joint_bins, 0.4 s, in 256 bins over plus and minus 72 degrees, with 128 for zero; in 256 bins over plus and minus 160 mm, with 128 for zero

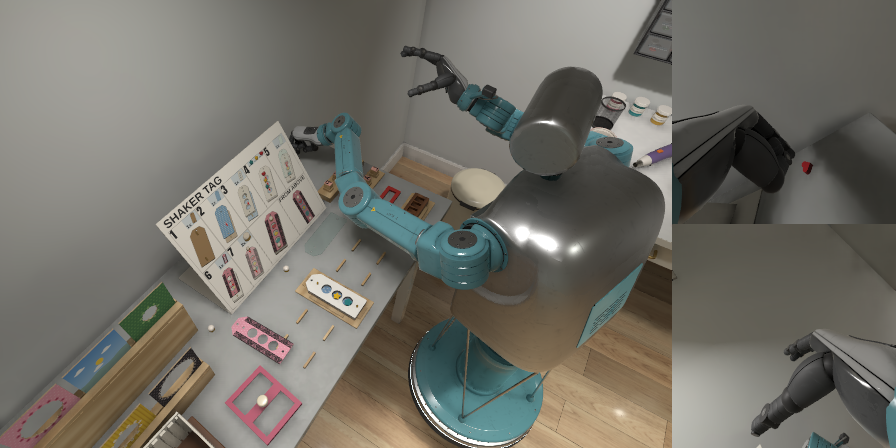R joints 85 9 -54 131 -8 -85 129, 502 58 422, 52 85 5, 80 -51 33, 96, tips 15 -12 123, 21 106 124, 4 106 125. L joints 84 10 -59 50 3 -76 73, 783 220 50, 27 20 -94, -76 -56 -33, 0, tips 22 -44 80, 17 -48 125, 6 -44 74. Torso joints 182. Base. Camera -120 711 975, 50 -36 -79, -58 -82 0

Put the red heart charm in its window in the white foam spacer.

128 128 128 128 128 128 128 255 128 128 128 128 128 128 128 128 128 127 126 127 123 126 132 130 0 128 128 128 128 128 128 128 128 128 128 128 128 128
